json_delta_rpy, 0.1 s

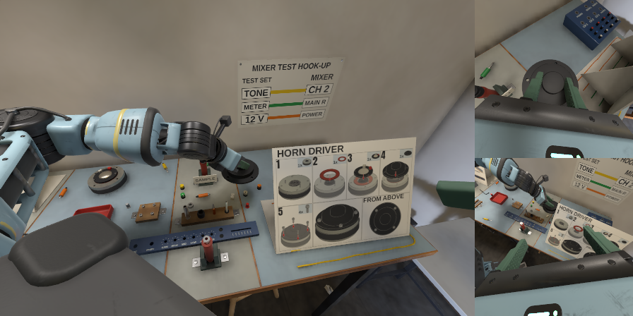R 384 -76 446, 40 69 -61, 92 -29 27, 110. L 557 263 168, 69 -18 -71, -25 -97 -1, 42. Base. Head 30 38. Camera 162 43 538, 68 39 -62, 50 -87 0

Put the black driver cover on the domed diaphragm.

{"left": {"position": {"x": -14.0, "y": -3.7, "z": 2.1}, "rotation": {"roll": -0.3, "pitch": 0.0, "yaw": -3.0}, "grip": 0.31}}
